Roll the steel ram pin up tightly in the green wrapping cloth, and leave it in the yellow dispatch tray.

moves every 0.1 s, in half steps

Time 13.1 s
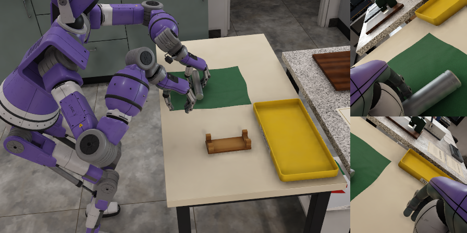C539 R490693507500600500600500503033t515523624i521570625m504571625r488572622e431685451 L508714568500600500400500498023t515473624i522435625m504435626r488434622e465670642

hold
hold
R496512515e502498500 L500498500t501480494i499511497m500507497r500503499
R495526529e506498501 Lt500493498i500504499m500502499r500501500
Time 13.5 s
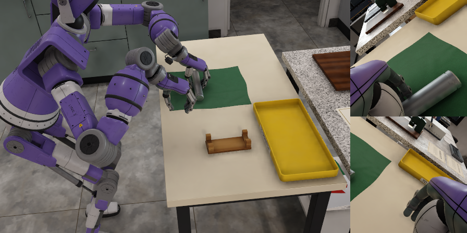C539 R489694507500600500600500503033t515523624i521570625m504571625r488572622e431684451 L508715568500600500400500498023t515473624i522435625m504435625r488434622e465670642

R492532540e512508510 L498496500t500501500i500499500m500499500r500499500
R492534540 L498494500i500499500m500499500r500498500
R492532540 L500494500t499501500i500498500m500498500r500498500
R493530534 L500492500t500501500i500498500m500498500r500497500
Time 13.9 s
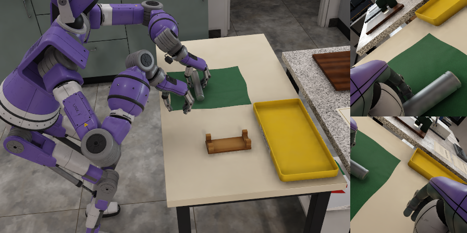C539 R488700514500600500600500503033t515523624i521570625m504571625r488572622e433688455 L508714568500600500400500498028t515476624i522433626m503433626r488433622e465669641

R497518521 L500478500t500504500i500495500m500494500r500494500
L498460500t500509500i500491500m500491500r500491500
L498452500t500506500i499493500
L498456500
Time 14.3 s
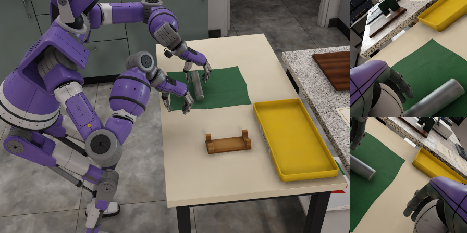C539 R488703518500600500600500503033t515523624i521570625m504571625r488572622e434690456 L508708568500600500400500497043t515483624i522424626m503425626r488424622e466666641

L500472500
L500490500
hold
hold
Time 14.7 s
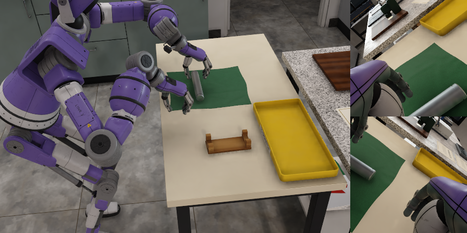C539 R488703518500600500600500503033t515523624i521570625m504571625r488572622e434690456 L508704568500600500400500498045t515483624i521424626m503423626r488423622e466665641

R499502520 L482502523t500496500i500504500m501504500r500503500e490496524
R499506543 L459506547t500495499i500503499m501502499r500506500e476498553
R498508561e547508539 L445508570t501486498i500508499m500505499r500505500e462502573
R497508565e550488534 L439510573t500499500i500501500m500501500e454504575
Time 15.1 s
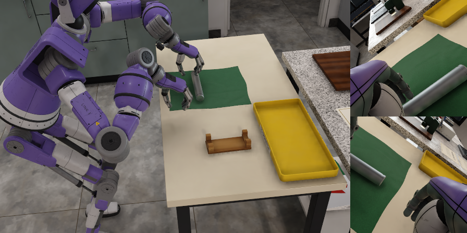C539 R487704525500600500600500503033t515523624i521570625m504571625r488572622e440692462 L501705576500600500400500498035t515477624i521428625m504427625r488428622e462665650

R497510567e555480535 L436508576t500493499i500505499m500503499e446502578
R497512567e551482538 L437510573t499504501i500499500m500501500e441502575
R497520557e538496536 L444520566t500497500i500503500e442504564
R499528545 L456530552t500504501i500498501
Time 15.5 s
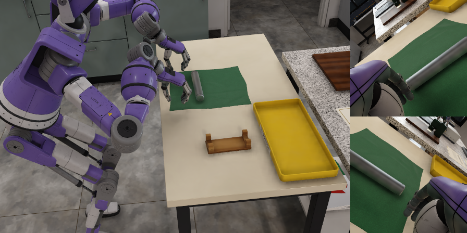C539 R487708539500600500600500502033t515523624i521570625m504571625r488572622e450689469 L487708592500600500400500498030t515474624i521431625m504429625r488428622e450665665

R500538524 L474536529
R499538508 L491538510
R500532500 L500532498
R500524500 L502524500
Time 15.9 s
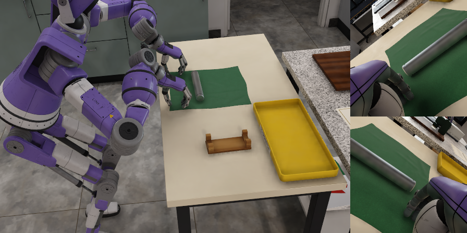C539 R487714542500600500600500503033t515523624i521570625m504571625r488572622e449693471 L485715594500600500400500498033t515477624i521429626m504429625r488428622e446669669

R500514500 L500512500
hold
L500506500
hold
Rt500502500i500498500m500498500r500497500 Lt500497500i500503500m500502500r500503500
R504504499t500504500i500496500m500496500r500495500 L504506501t500495500i500505500m500504500r500506500
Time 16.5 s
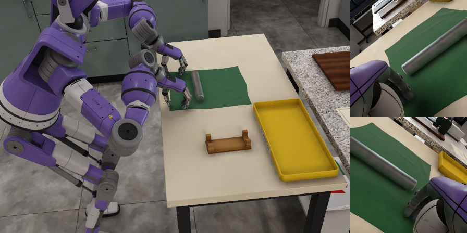C539 R487715542500600500600500503033t515523624i521570625m504571625r488571622e448693471 L485715594500600500400500498033t515477624i521430625m504429625r488429622e446669669

R506504499r500495500 L506504501i500505500m500504500
R508504501t500505500i500496500m500496500r500495500 L508504501t500496500i500506500m500504500r500506500
R508504501i500496500m500496500r500495500 L508504501t500496500i500506500m500504500r500506500
R508504499t501505500i500496500m500496500r500495500 L508504501t500496500i500506500m500504500r500506500
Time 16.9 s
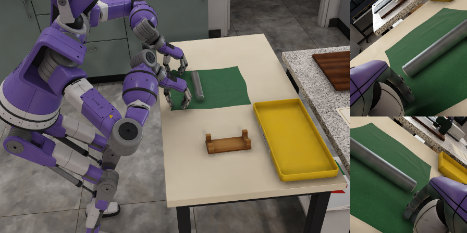C539 R488715542500600500600500503025t514526624i521565625m504566625r488564622e449693471 L487715595500600500400500498021t515472624i521436626m504434625r488437622e446669669

R508504499t501505500i500496500m500496500r500495500 L508504501t500496500i500506500m500504500r500506500
R510504498t500505500i500496500m500496500r500495500 L506504501t500496500i500506500m500504500r500506500
R510502500t500506500i500496500m500496500r500494500 L506504501t500496500i500506500m500504500r500506500
R508502501i500496500m500496500r500494500 L508502501t500496500i500506499m500504500r500506500
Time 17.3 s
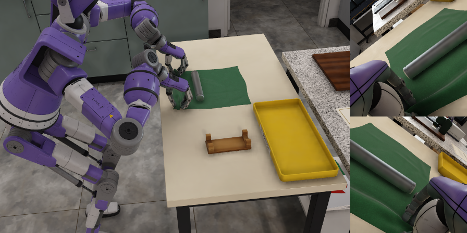C539 R490715542500600500600500503016t515529625i521560625m504561625r488558622e449693471 L488715595501600500400500498011t515467624i521443626m504439625r488444622e446669668

R508502501t500506499i500496500m500496500r500494500 L508502499t500496500i500507499m500504500r500506500
R508502499t500506499i500496500m500496500r500494500 L506502499t500496500i500506500m500505500r500506499
R508502499t500506500i500495500m500496500r500494500 L506500501t500495500m500505500r500505499
Ri500496500m500496500r500495500 Lt500495500i500505499m500505500
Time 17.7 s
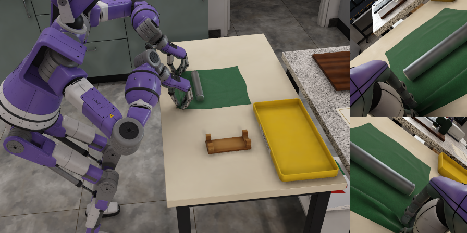C539 R491715542500600500600500503005t515536624i521555625m504556625r487550622e449693471 L490715595500600500400500498001t515463625i521449626m504445625r487452621e447669668

Rt500504500i500495500m500496500 Lt500494500m500505500
Rt500506500i500495500m500495500 L502502500t500493499m500505500
Rt500507499i500495499m500495500 Lt500497499i499503499m500505500
Rt500507500i500495499m500495500 Lt500492497i499505498m500501499
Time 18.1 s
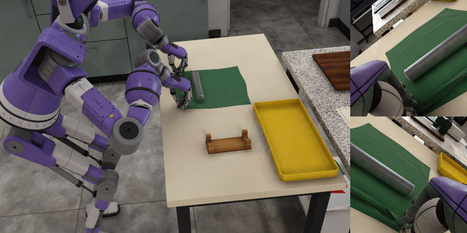C539 R491715542500600500600500503000t515539625i521550626m504551625r487547622e449692471 L490715595500600500400500498000t515462626i522449626m504451625r488453621e447669668

Rt500507499m500496500 Lt501483494i498510496m500502498
R500502500t500508499 Lt502475491i498514494m500503497
R502500500t501512496i499494498m500497498 L502500500t502474489i498516493m501505497
R506490501t502519492i498489496m501494497 L506488501t503474490
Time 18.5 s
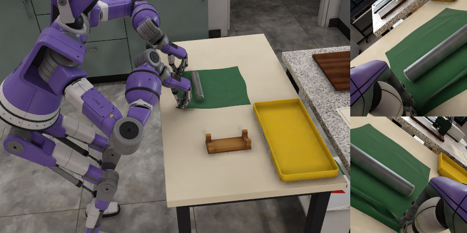C539 R491715542500600500600500503000t514542626i522551626m504548626r487547622e450692471 L490715595500600500400500498000t515461625i521448626m504451625r488453621e447669668

R512476500t503526489i498484493m501492496 L512476500
R518468501t503525490 L518468501
R520470501 L520468501i494514494
R512482500 L512482500i493514494
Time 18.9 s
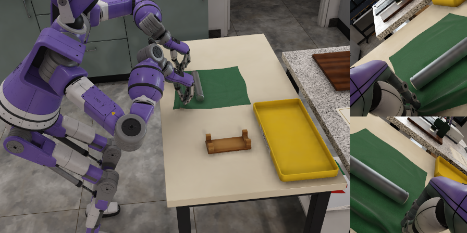C539 R495710542500600500600500503000t513544625i519551626m504548626r487547622e452690473 L493710595500600500400500498000t516459625i527450625m505451624r488453621e448667668

hold
Rt502500500i502499500m500503500r500504500
L500500500i499517493
Rt501500499
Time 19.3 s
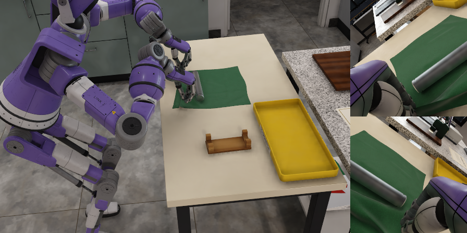C539 R495709542500600500600500503000t514542625i520552626m504550626r488550622e453690473 L494709595500600500400500498000t515459625i520447626m505450625r488453621e448666667

Rr500501500
Rt501502499i500498499
Rt501504499i500497499m500500499 Li492513495
Rm500499499
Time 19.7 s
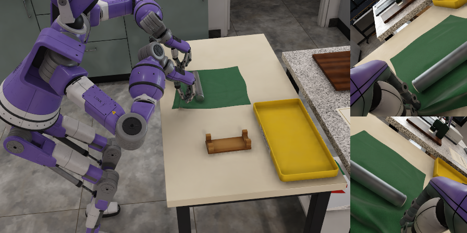C539 R495709542500600500600500503000t514542625i521552626m504550625r487551622e453690473 L494709595500600500400500498000t515458625i525450626m505450624r488453621e448666667

Rt501505499 Li495514494
Li501517493
Rt501504499
Rt501503499
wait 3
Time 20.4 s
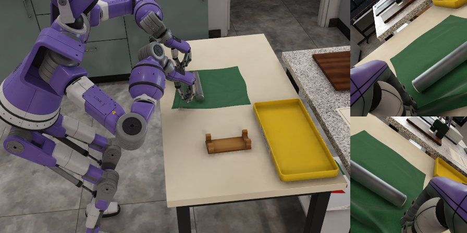C539 R495709542500600500600500503000t514542625i521552626m504550625r487551622e453690473 L494709595500600500400500498000t515460625i520449626m505450625r488453621e448666667

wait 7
Ri500498499
hold
hold
Ri500497499
hold
hold
Ri499497499
hold
hold
hold
hold
hold
Rt501504498
hold
Ri500497499
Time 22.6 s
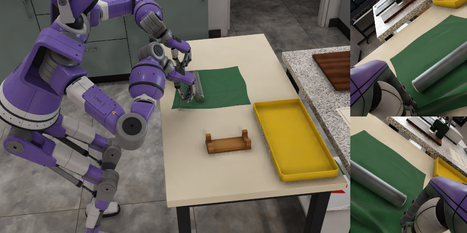C539 R495709542500600500600500503000t514542624i521552626m504550625r487551622e453690473 L494709595500600500400500498000t515460625i520449626m505450625r488453621e448666667

hold
Rt501505499
R494502501t500502499i500499499m500501500r500502500
R482506499t500492500i501510501m500508500r500508500
R473510498t500482501i501516501m500521503r500518500e492502491
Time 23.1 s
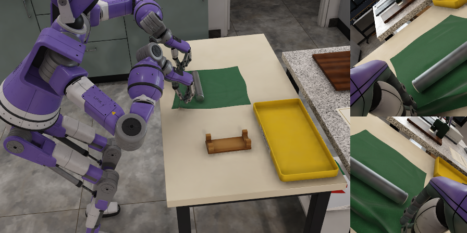C539 R493710542500600500600500503002t514539624i522557626m504555625r487556622e452690473 L494709595500600500400500498000t515460625i520449626m505450625r488453621e448666667

R471512499t500480500i499517500m500515500r500515500e490502491 Le500492500
R478514500t500487500i499511499m500512499r500509499
R486518500i499505499r500505500
R494520501t501499500m500503500
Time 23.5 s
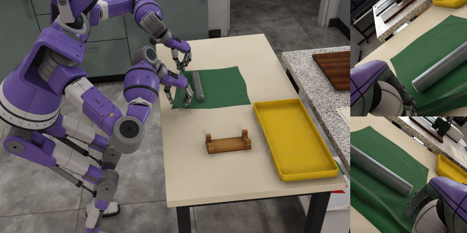C539 R489713542500600500600500503033t514523624i521571625m504570625r487570622e450691471 L494709595500600500400500498000t515460625i520449626m505450625r488453621e448665667

R500516500r500503500
R502512500
R500512500
R500510500
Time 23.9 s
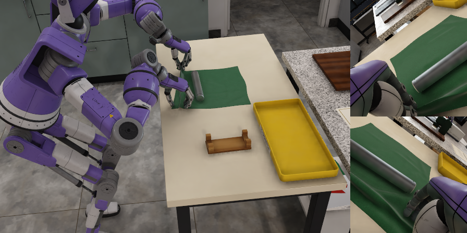C539 R489715542500600500600500503033t515523624i521571625m504571625r487572621e449692471 L494709595500600500400500498000t515460625i520449626m505450625r488453621e448665667

hold
hold
R502504500t500504500i500497500m500497500r500497500
R506504499t500505500i500495500m500495500r500495500
R508504499t500505500
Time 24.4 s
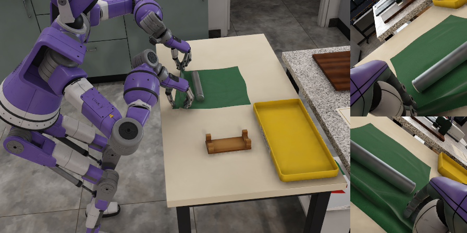C539 R490715542500600500600500503027t515525624i521567625m504567625r487568621e449692471 L494709595500600500400500498000t515460625i520449626m505450625r488453621e448665667

R508504501t500505500i500495500m500495500r500495500
R508504501t500505500i500495500m500495500r500495500
R508504501t500505500i500495500m500495500r500495500
R508504501t500505500i500495500m500495500r500495500
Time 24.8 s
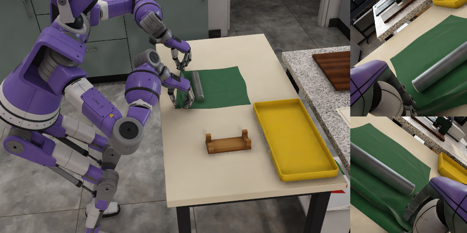C539 R491715542500600500600500503018t515529625i521561625m504561625r487562621e449692471 L494709595500600500400500498000t515460625i520449626m505450625r488453621e448665667

R508504501t500506500i500495500m500495500r500495500
R508504499t500507500i500495500m500495500r500495500
R508502499t500507499i500495500m500495500r500495500
R508502499t500508499i500495500m500495500r500495500
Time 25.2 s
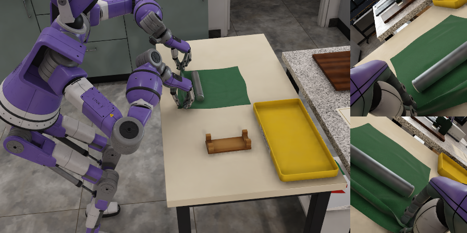C539 R493715542500600500600500503005t515535625i521555626m504555625r487556622e450692472 L494709595500600500400500498000t515460625i520449626m505450625r488453621e448665667

R508502501t500507499i500494500m500495500r500495500
Rt500505500i500495500m500495500r500495500
Rt500505500i500494499m500495500r500495500
Rt500507500m500495500r500495500
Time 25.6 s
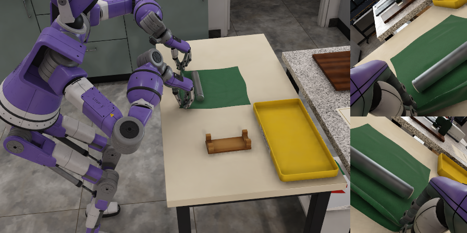C539 R493715542500600500600500503000t515538625i522551626m504551626r487551622e450692472 L494709595500600500400500498000t515460625i520449626m505450625r488453621e448665667

Rt500506499i499496499m500498499
Rt501514495i499492497m500496497
Rt503523491i498487494m501493496
Rt503527489i498484493m501492496
R502498500
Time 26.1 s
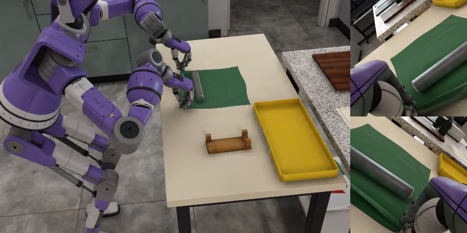C539 R493715542500600500600500503000t514539625i521550626m504549625r487547622e450692472 L494709595500600500400500498000t515460625i520449626m505450625r488453621e448665667

R506486499
R512474500
R516468501
R516472501
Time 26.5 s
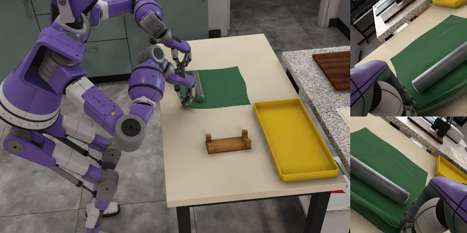C539 R495711542500600500600500503000t513539625i520550626m504549625r487547622e452690473 L494709595500600500400500498000t515460625i520449626m505450625r488453621e448665667

R512484500
hold
hold
R518486501 L524486500
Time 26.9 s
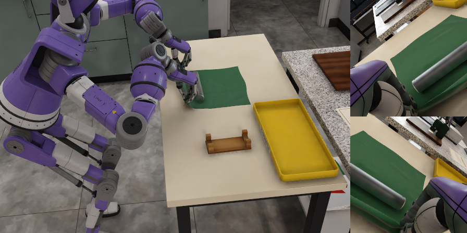C539 R497709542500600500600500503000t513539625i520550626m504549625r487547622e453689473 L494709595500600500400500498000t515460625i520449626m505450625r488453621e448665667

R539476502 L551476502
R559482502e522478512 L569482503
R569498501 L573498502
R565514501 L567514501
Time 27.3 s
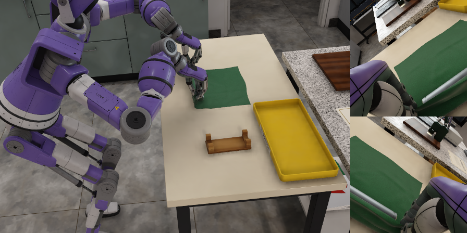C539 R508706542500600500600500503000t513539625i520550626m504549625r487547622e457686476 L506706595500600500400500498000t515460625i520449626m505450625r488453621e452664664

R555526501 L557526501
R536534500 L537534502e507510491
R518536501 L518536501
R506524501 L506522501
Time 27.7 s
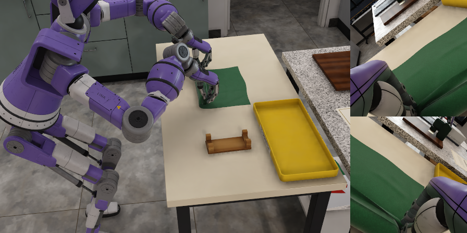C539 R516711542500600500600500503000t513539625i520550626m504549625r487547622e457688478 L514711595499600500400499498000t515460625i520449626m505450625r488453621e454666662

R500510500
hold
L498504500
hold
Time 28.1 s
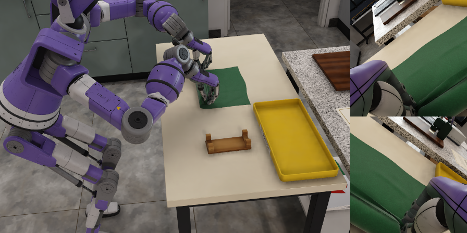C539 R516713542500600500600500503000t514539625i520550626m504549625r487547622e457688478 L515713595500600500400500498000t515460625i520449626m505450625r488453621e454667662

R502502500t503517493i500492496m500499498r500505501 L502504502t502484493i500509496m499500499r499495501
R506502499t502501498i501506500m500510500r500513501 L504502501t501500497i501495500m499490500r499486501
R508502499t502489499i501514501m500513500r500517500 L506502501t500512499i500487500m500485500r500483500
R508500499t501486500i501515500m500512500r501511499 L506502501t500515500i500485500m500485501r501488500
